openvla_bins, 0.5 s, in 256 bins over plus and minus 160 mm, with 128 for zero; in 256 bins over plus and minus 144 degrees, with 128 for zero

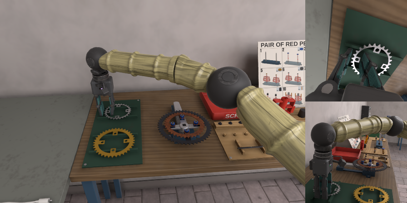R -200 33 915, 3 84 54, 100 -5 3, 32. Camera 558, -2 -84 -55

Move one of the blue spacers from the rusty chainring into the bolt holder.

129 94 105 128 128 128 73
